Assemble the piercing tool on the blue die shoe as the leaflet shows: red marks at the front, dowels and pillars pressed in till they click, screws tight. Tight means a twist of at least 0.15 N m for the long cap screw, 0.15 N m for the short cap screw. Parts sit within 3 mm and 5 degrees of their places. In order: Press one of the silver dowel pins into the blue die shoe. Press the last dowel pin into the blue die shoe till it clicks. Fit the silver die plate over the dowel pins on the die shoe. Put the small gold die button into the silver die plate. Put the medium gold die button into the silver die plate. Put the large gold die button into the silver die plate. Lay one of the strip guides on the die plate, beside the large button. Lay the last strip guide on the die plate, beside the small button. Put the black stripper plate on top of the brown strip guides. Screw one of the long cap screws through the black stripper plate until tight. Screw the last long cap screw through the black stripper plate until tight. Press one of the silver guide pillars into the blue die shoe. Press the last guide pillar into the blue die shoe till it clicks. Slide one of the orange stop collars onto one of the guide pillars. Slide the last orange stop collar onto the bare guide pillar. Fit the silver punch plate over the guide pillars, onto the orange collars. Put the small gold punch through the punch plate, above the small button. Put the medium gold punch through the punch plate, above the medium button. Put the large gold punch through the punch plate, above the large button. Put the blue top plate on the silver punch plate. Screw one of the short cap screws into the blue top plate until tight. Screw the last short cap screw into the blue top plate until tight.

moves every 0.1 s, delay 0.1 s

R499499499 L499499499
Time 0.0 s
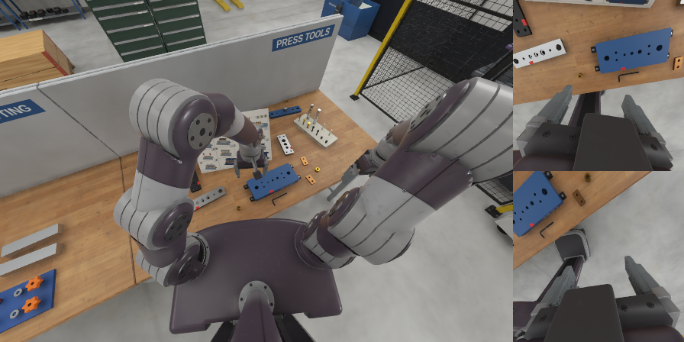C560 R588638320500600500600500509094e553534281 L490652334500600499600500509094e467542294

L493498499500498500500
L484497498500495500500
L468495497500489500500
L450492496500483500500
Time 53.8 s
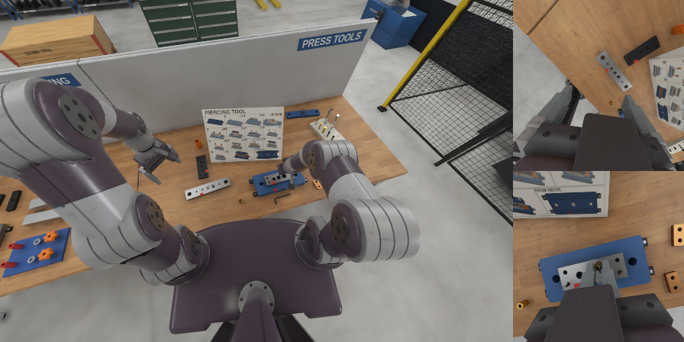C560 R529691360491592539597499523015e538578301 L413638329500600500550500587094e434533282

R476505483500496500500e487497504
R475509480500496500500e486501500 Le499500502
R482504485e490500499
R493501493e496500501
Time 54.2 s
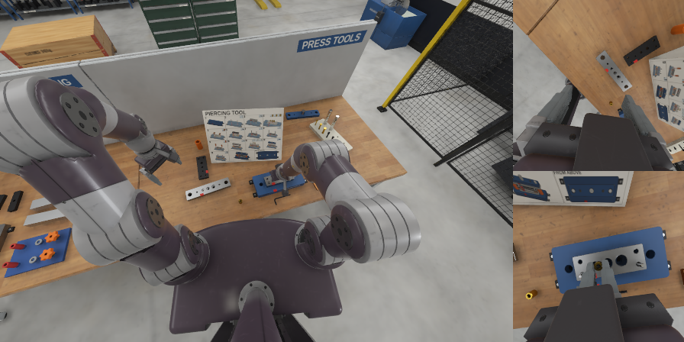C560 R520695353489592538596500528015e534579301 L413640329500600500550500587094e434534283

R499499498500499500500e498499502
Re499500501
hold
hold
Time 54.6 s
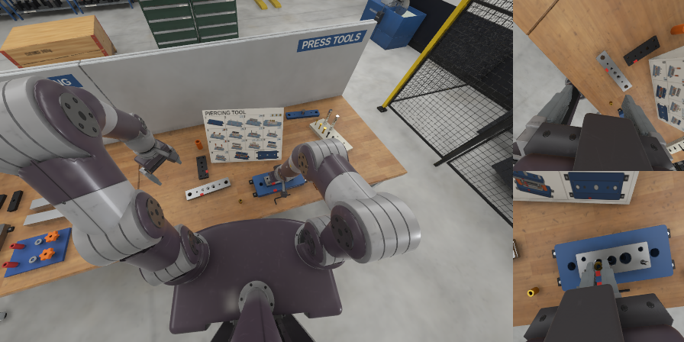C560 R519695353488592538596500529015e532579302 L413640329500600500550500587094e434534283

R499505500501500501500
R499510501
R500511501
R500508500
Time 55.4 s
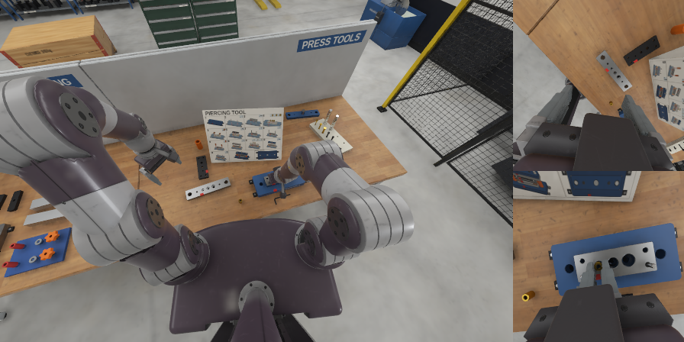C560 R519699354488591539596500529015e532583304 L413640329500600500550500587094e434534284

hold
R500500500
hold
R500500500
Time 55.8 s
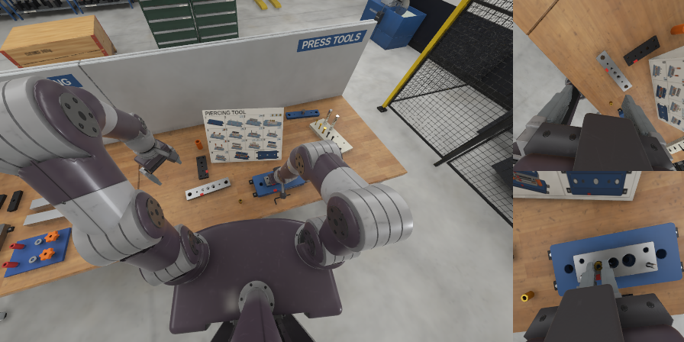C560 R519700353488591539596500529015e532583304 L413640329500600500550500587094e434534283

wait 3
R500500500
R500501500
R500501500500500501510
hold
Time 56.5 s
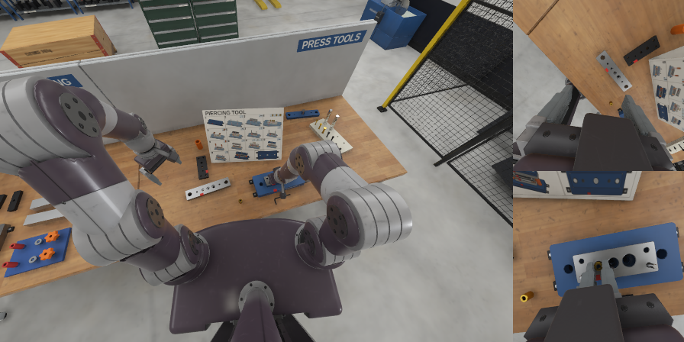C560 R519701354488591539596500529015e532584305 L413640329500600500550500587094e434534283

R501499499
R501491498500500499500
R499483497500500500521
R493481494497499503500
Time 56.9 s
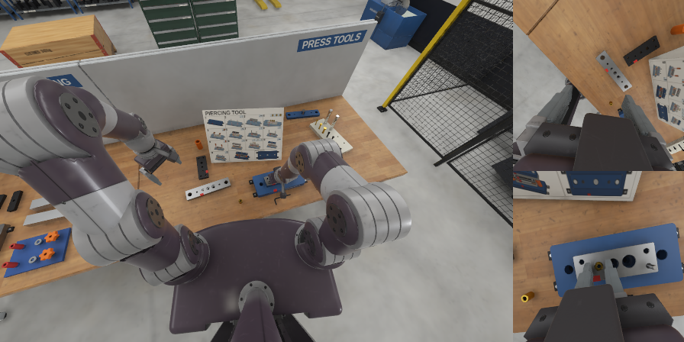C560 R519699353488591539596501529025e532582304 L413640329500600500550500587094e434534283

R484481491493498507500
R475483486489497510500
R473490483487497511500
R473494482486497509500
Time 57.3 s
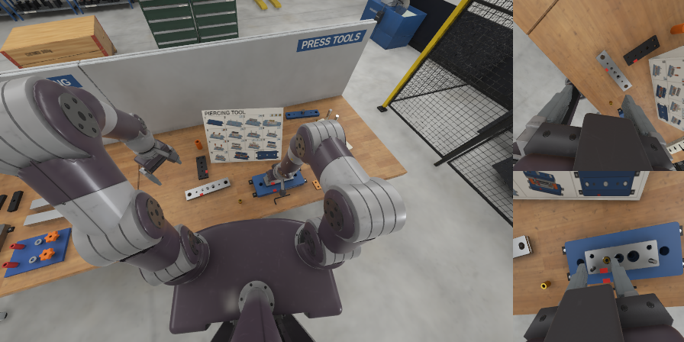C560 R514692351480593531595510531046e530572312 L413640329500600500550500587094e434534283

R473497480486498505500
R469502477485498499500
R462505473485498495500
R461508474487499493500
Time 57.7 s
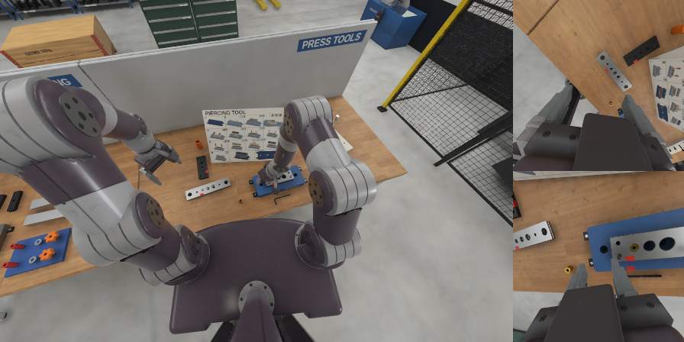C560 R501691343474596511593522530046e522567322 L413640329500600500550500587094e434534283

R464510476488499492500
R470511479492499492500
R476512484498499493500
R479511488503500494500
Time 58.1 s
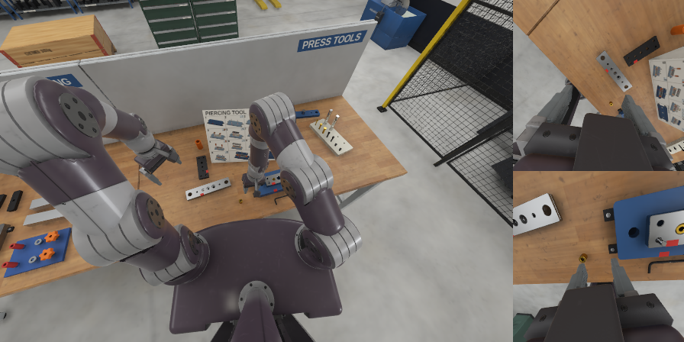C560 R487695333486599494595515528046e504569324 L413640329500600500550500587094e435534283

R481510488504500493500
R482510489503500494500e475510486 Le500501500
R482510492502500494500e479512485
R486507494502501495500
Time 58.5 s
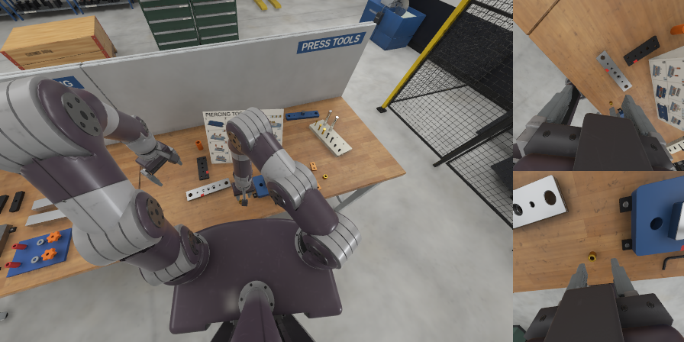C560 R478702328495600498595505529046e491576319 L413641329500600500550500587094e434535284

R492501497503501497500
R498501498
hold
hold
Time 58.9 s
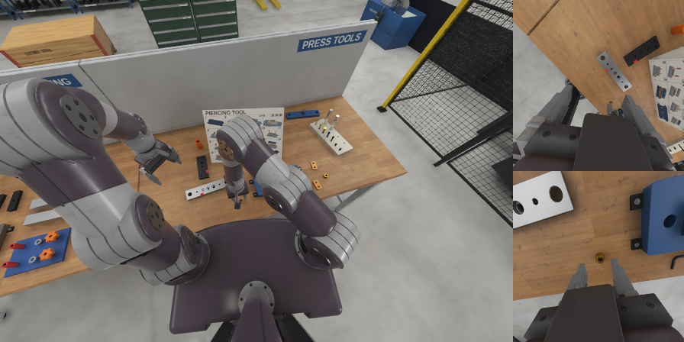C560 R474702327500600501596500529046e487576316 L413640329500600500550500587094e435534283

hold
hold
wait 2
R502499499
hold
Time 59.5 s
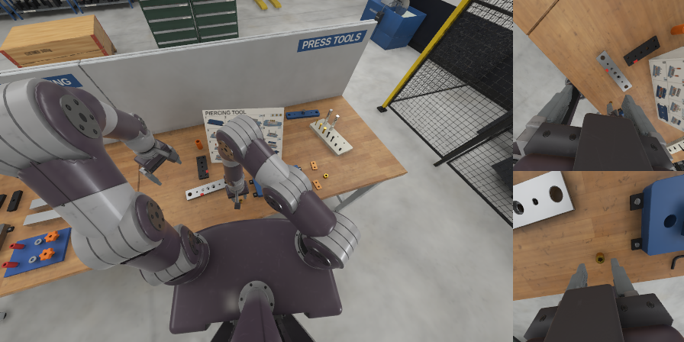C560 R474702326500600501596500529046e487576316 L413640329500600500550500587094e435534283

hold
hold
R502506499
R502513499
R503517499
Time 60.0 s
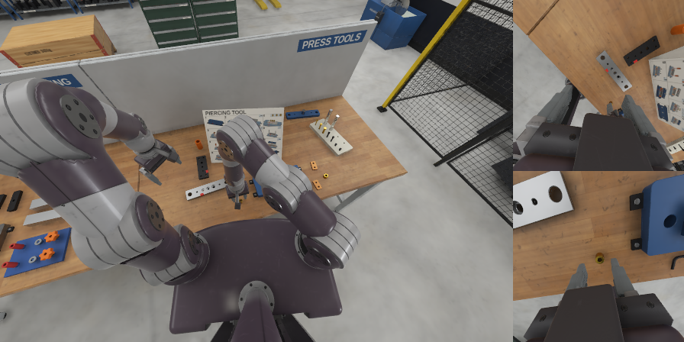C560 R475703327500600501596500529046e486577316 L413640329500600500550500587094e435534283

R502518499
R502515499
R501510499
R501505499
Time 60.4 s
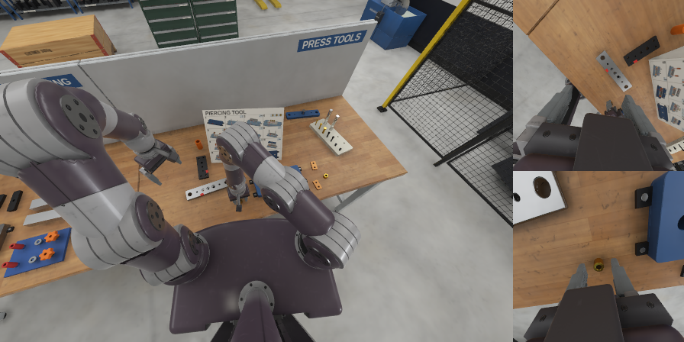C560 R475711326500600500596500529046e485584318 L413640329500600500550500587094e435534283

hold
hold
R501499499500499500460
R501499499500499500460
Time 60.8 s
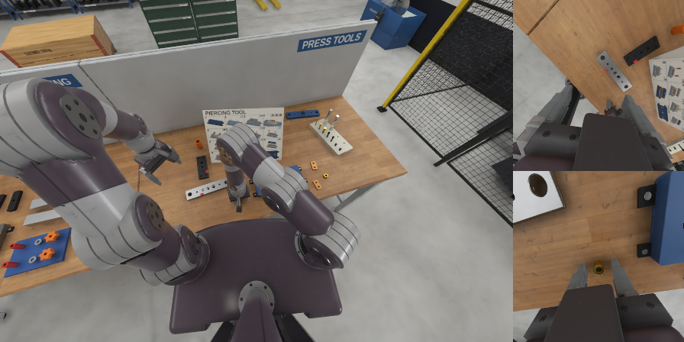C560 R475712326500600500596500529046e484585318 L413640329500600500550500587094e435534283

R501499499500500500460
hold
hold
hold
R501492500
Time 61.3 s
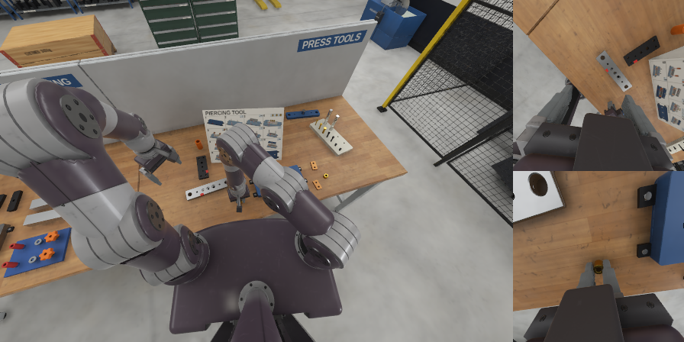C560 R475712326500600500596500529019e484585318 L413640329500600500550500587094e435534283

R502484500500499500500
R507471502499492499500
R512462504498485498500
R516458506498482498500
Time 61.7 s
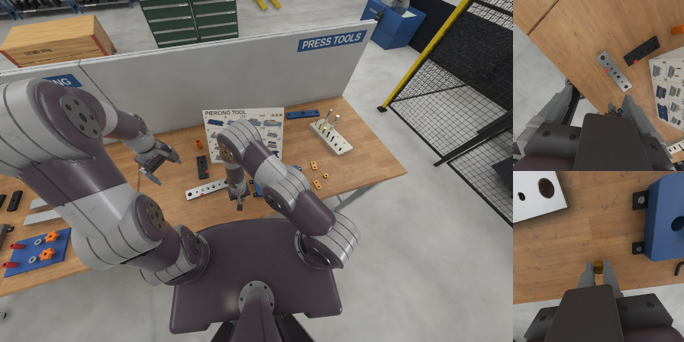C560 R476705327501600500594499534019e487579317 L413640329500600500550500587094e435534283

R520462509499481499500
R528473516500480500500
R538486522500479500500
R548495527500477500500
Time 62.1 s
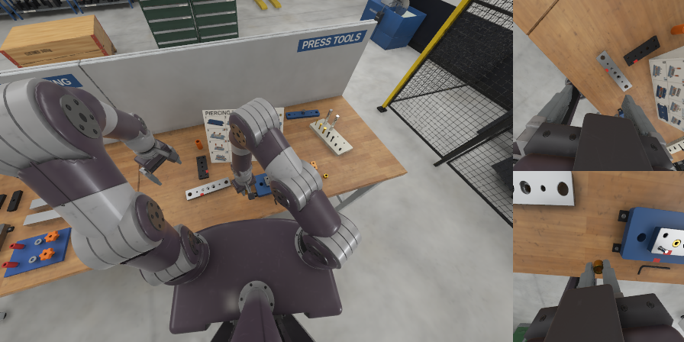C560 R486690333501600499579500562019e500565320 L413640329500600500550500587094e435534283

R554499530500475500500
R556499532501475500500
R555500531501475500500
R551504528501476500500
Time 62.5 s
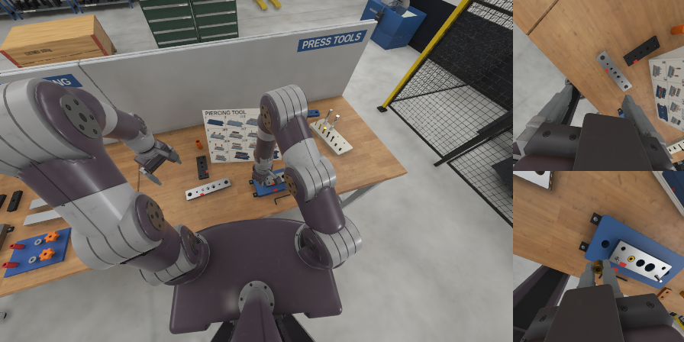C560 R505689344500600499556501583019e513564327 L413640329500600500550500587094e434534283

R543509524501479500500
R531512518501484499500
R520513511501489499500
R511509505501493500500
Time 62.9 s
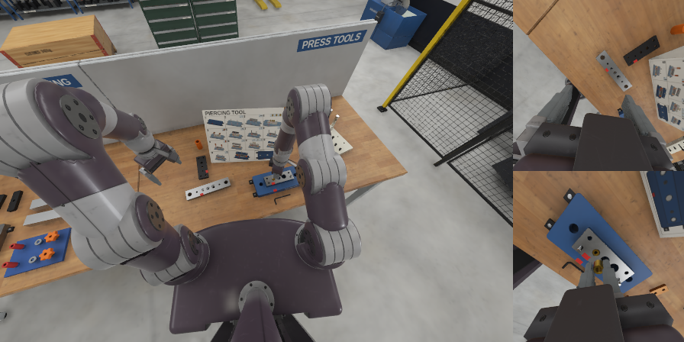C560 R523693354499600499529501596019e527568334 L413640329500600500550500587094e434534282

R505504502501497500500
hold
hold
R500499499
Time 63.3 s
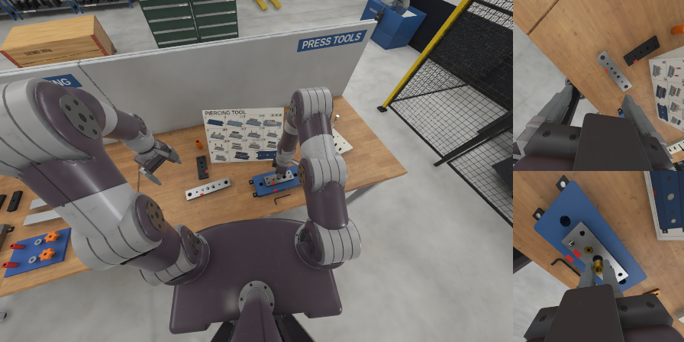C560 R526696356500600500523500597019e530571335 L413640329500600500550500587094e434534282

hold
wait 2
R500505498
R499510498
R499511498
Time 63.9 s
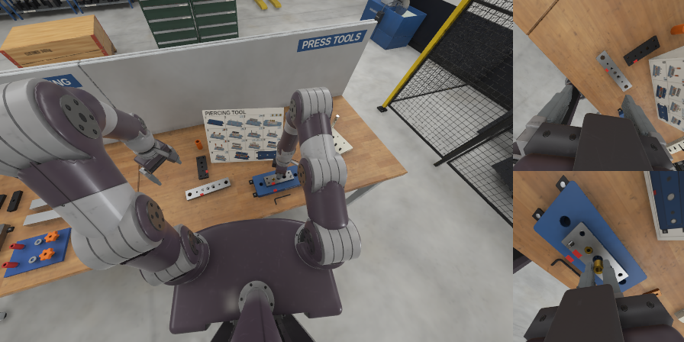C560 R526696356500600500523500597019e529572336 L413640329500600500550500587094e434534283

R500508499
R501504499500500500500
hold
R500499499
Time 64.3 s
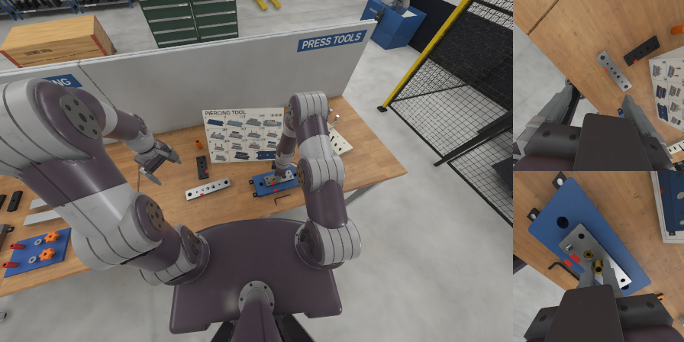C560 R525700356500600500523500597019e529575337 L413640329500600500550500587094e434534282

hold
hold
hold
R501502499
R501505499
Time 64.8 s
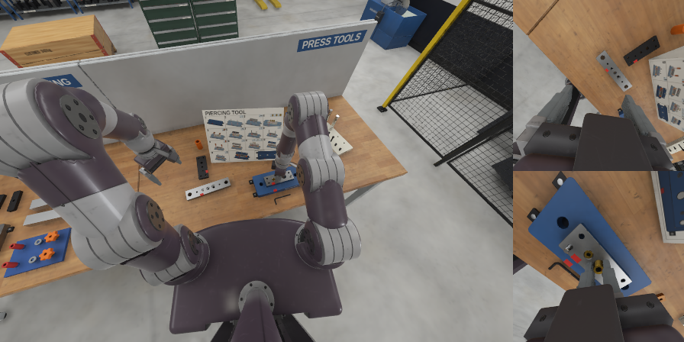C560 R525700356500600500523500597019e529575337 L413640329500600500550500587094e434534283

R501505499
R500502499500500500510
R500500499
hold
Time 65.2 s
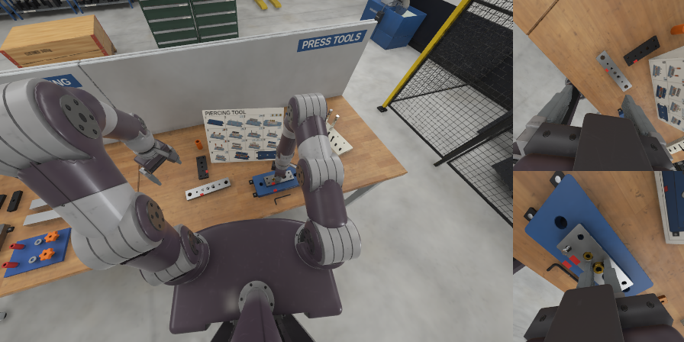C560 R525702355500600499523501597029e529577338 L413640329500600500550500587094e434534282

hold
R501498499500500500518
R502493500
R506487500
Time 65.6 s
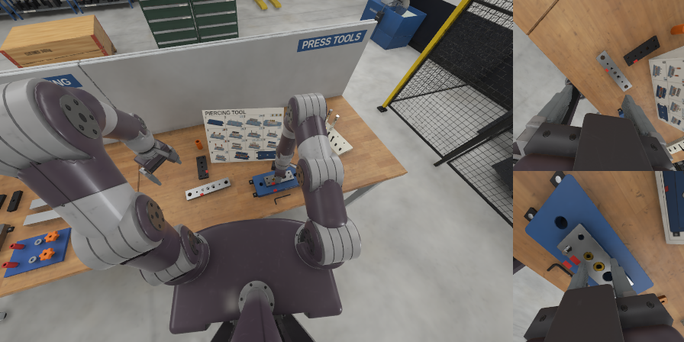C560 R525702355500600499523501597047e529577338 L413640329500600500550500587094e434534283

R520484501500498500500
R535485502500496500500
R550486505500494500500
R560487507500493500500
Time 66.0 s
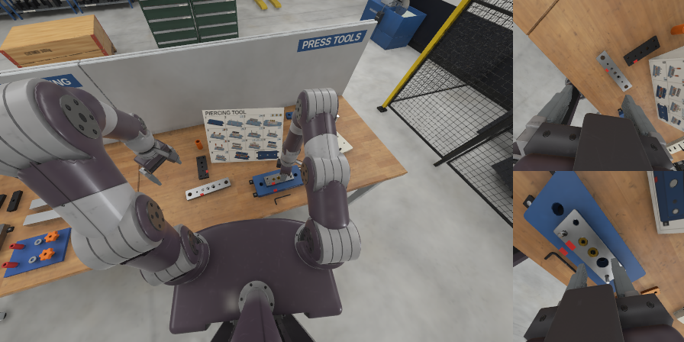C560 R533696356500600500520501598047e536572336 L413640329500600500550500587094e435534283

R566491507500493499500
R567496507501493499500
R566503507500493499500
R565508507500493499500
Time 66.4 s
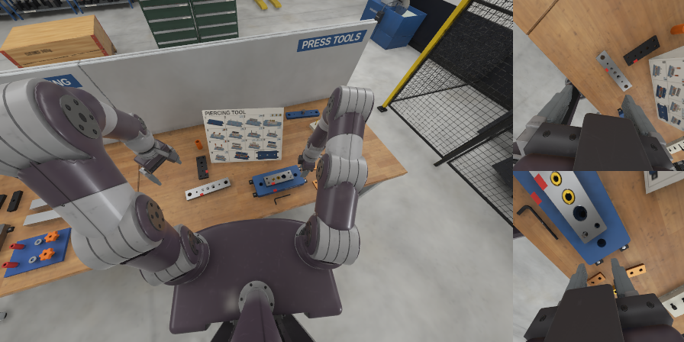C560 R559693360499600500509500600047e555570334 L413640329500600500550500587094e434534283

R561514506500494499500
R555518505501494499500
R542516504501495499500
R529512503500497498500
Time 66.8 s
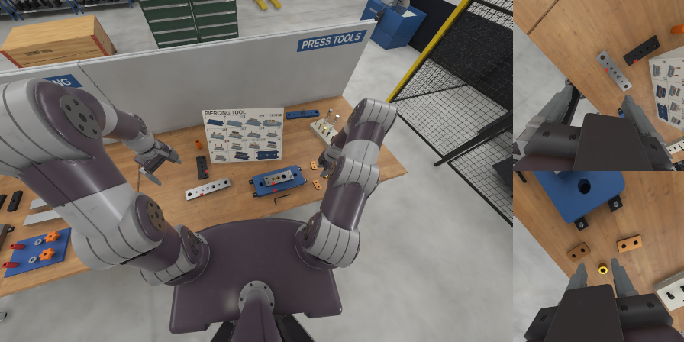C560 R585698363499600500500500600047e572579332 L413640329500600500550500587094e434534283

R516506502
R505502500501499499500
hold
hold
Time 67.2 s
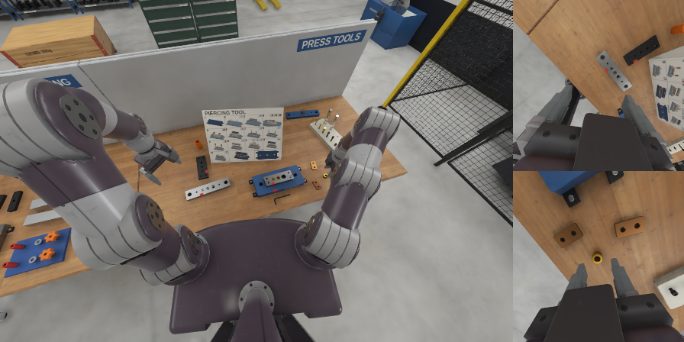C560 R593702364500600500497500600047e576584332 L413640329500600500550500587094e434534282

R500499499
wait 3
R499499499
R498499499
hold
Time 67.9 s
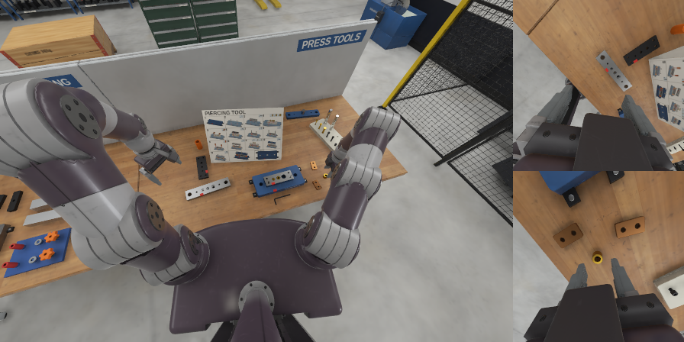C560 R593702364500600500496500600047e577584332 L413640329500600500550500587094e434534283

hold
hold
R500505499
R500512498
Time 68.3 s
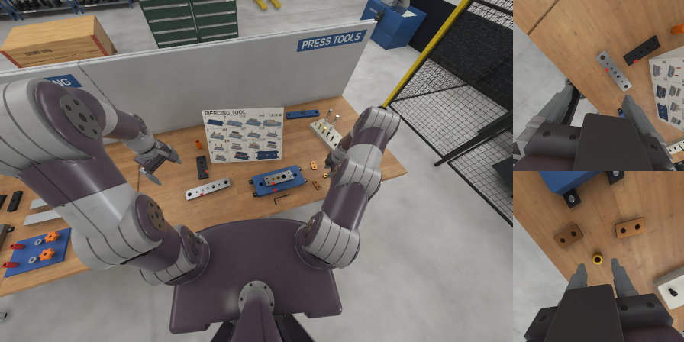C560 R593703364500600500496500600047e577585332 L413640329500600500550500587094e434534283

R500517498
R500518498
R500515499
R500511499
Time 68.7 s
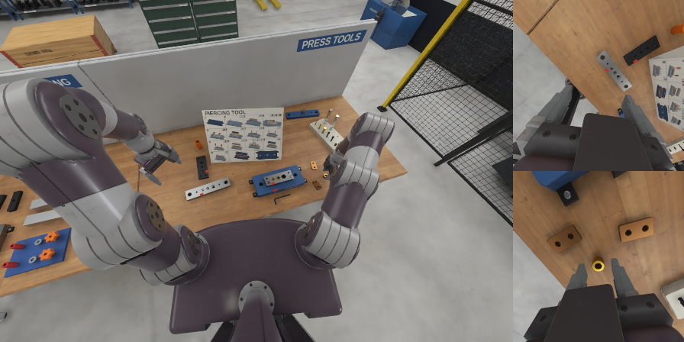C560 R593710363500600500496500600047e577590333 L413640329500600500550500587094e434534282

hold
hold
hold
R499499499500500500460
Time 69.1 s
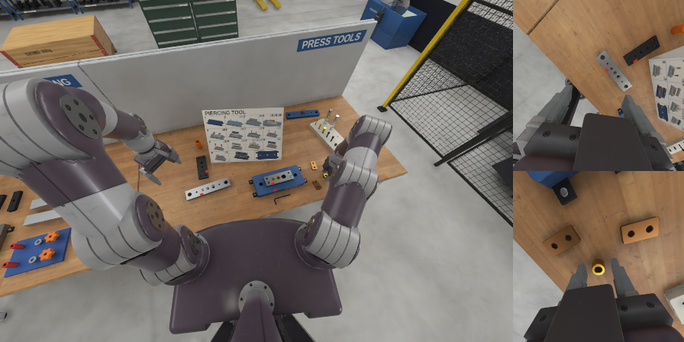C560 R593712363500600500496500600047e578593334 L413640329500600500550500587094e434534283

R499499499500500500460
R500499499500500500460
R500499499
hold
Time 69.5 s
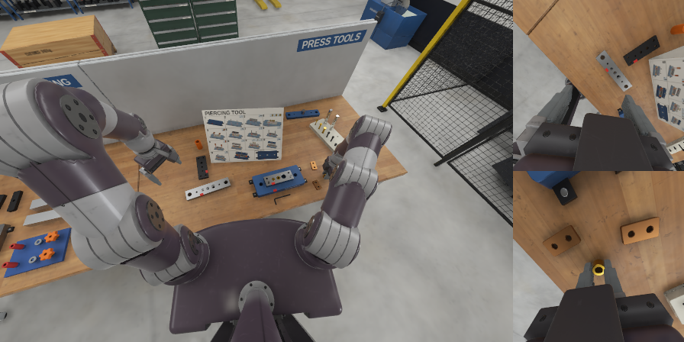C560 R593712363500600500496500600023e578593334 L413640329500600500550500587094e434534283

hold
R498492500
R496485502
R487478508
R477472516
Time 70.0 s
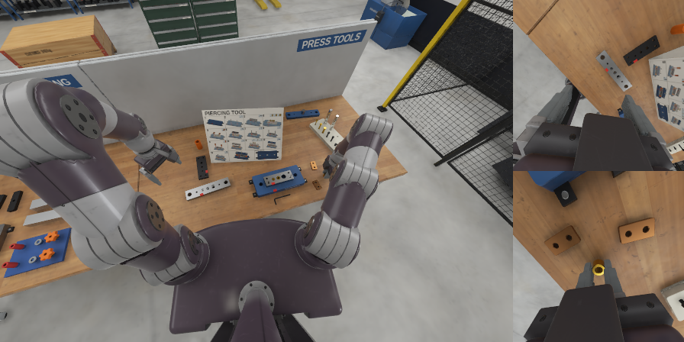C560 R592709364500600500497500600023e577590334 L413640329500600500550500587094e434534282

R468466524
R461465527
R453468523
R447474516
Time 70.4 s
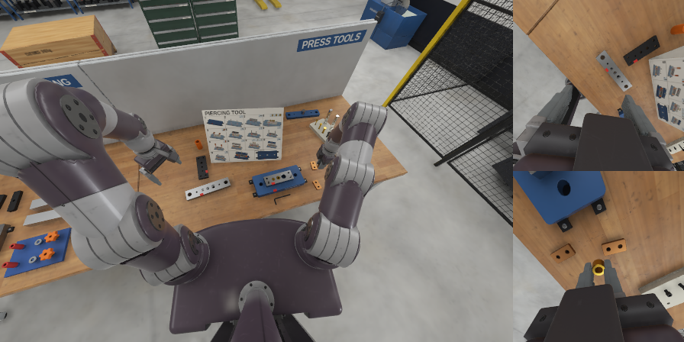C560 R580696373500600500496500600023e566581336 L413640329500600500550500587094e434534283

R442485505
R440494495
R442502482499500501500
R446508471
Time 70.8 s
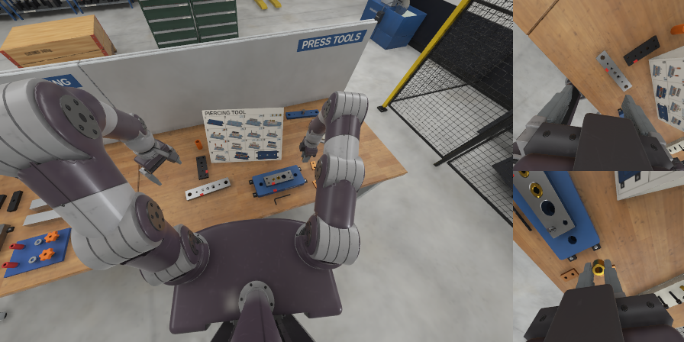C560 R556690377501600500497500600023e551574337 L413640328500600500550500587094e434534282

R456510465
R464511464
R474509470
R483506478
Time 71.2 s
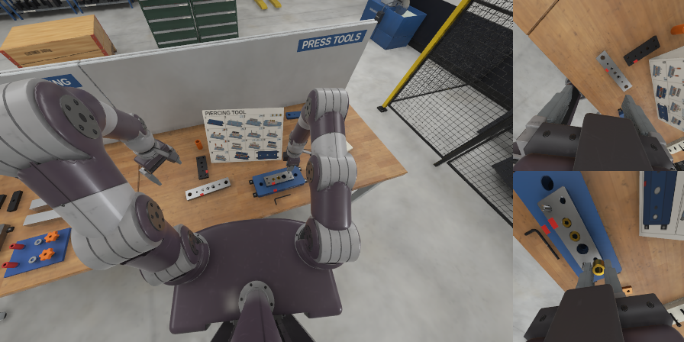C560 R537694364500600500497500600023e538572336 L413640329500600500550500587094e434534282

R491503488
R497501495
hold
hold
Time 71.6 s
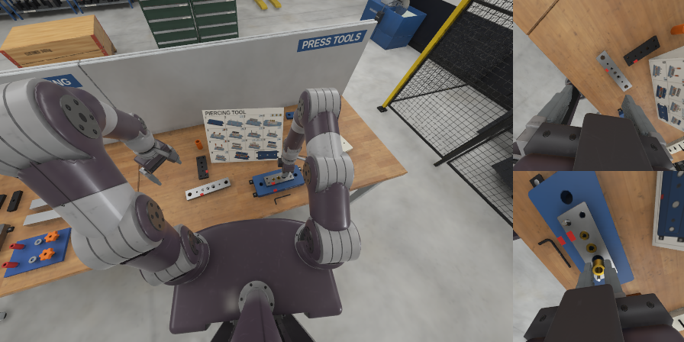C560 R532695358500600499497501600023e535572336 L413640329500600500550500587094e434534283

hold
hold
hold
R501499499
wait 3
R500505498
R500511498
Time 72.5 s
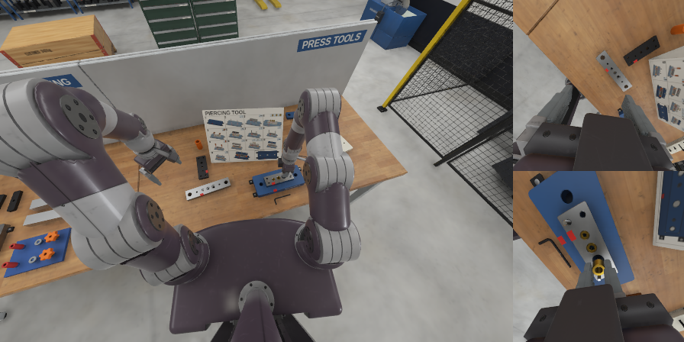C560 R532695358500600499497501600023e535572336 L413640329500600500550500587094e434534283

R500511499
R501508500501500501500
hold
hold
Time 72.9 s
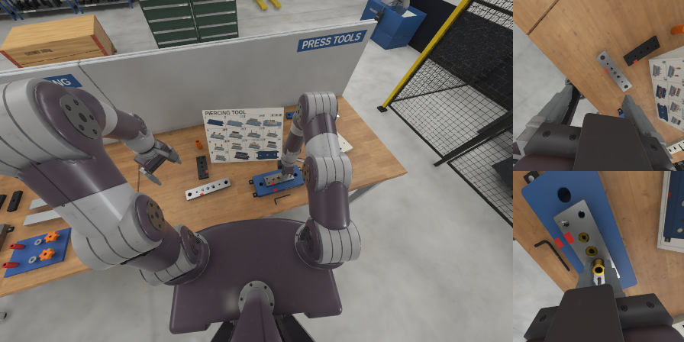C560 R532700358499600499496501600023e535575337 L413640329500600500550500587094e434534282

hold
R500502499
R500505499
R501505499
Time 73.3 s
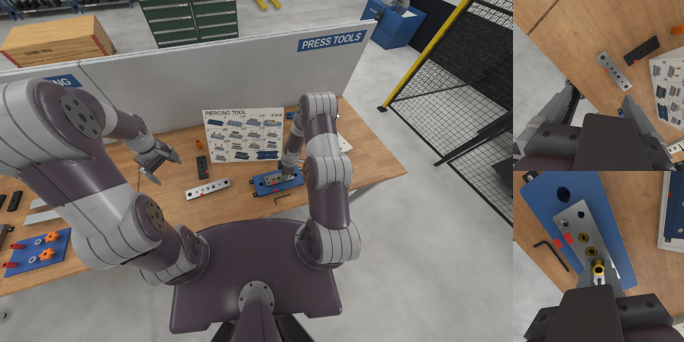C560 R532701358499600500497500600023e535576338 L413640329500600500550500587094e434534283

R501503499500500500510
hold
hold
hold
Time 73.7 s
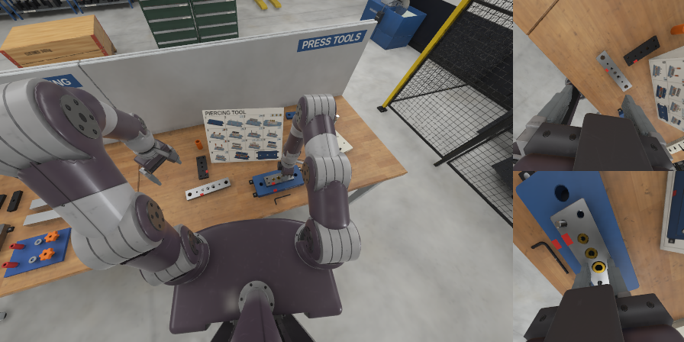C560 R532702358499600499497500600033e535578339 L413640329500600500550500587094e434534283

R500498499500500500540
R502492500500500500540
R506486502500500500516
R518483508
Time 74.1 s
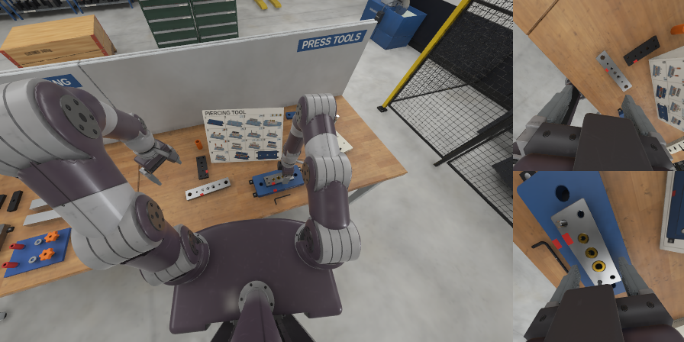C560 R533701358499600499496501600073e535576338 L413640329500600500550500587094e434534282

R532482515
R546484523
R555489528500499499500
R559497529
